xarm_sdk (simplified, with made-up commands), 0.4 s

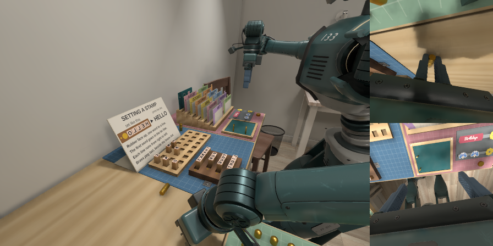R 331 -118 232, 0 0 -100, 0 -100 0, 110. L 371 461 13, 42 -27 -87, 54 84 0, 14. Base. Camera 281 717 387, 35 -84 -40, -92 -38 -1
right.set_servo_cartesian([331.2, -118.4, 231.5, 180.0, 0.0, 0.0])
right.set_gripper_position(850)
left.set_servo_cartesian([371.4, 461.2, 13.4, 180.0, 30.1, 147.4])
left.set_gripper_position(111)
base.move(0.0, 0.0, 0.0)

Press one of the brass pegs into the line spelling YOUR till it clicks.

right.set_servo_cartesian([331.2, -118.3, 231.5, 180.0, 0.0, 0.0])
left.set_servo_cartesian([371.2, 461.2, 33.2, 180.1, 30.1, 147.3])
left.set_gripper_position(0)
base.move(-0.1, 0.0, 0.0)
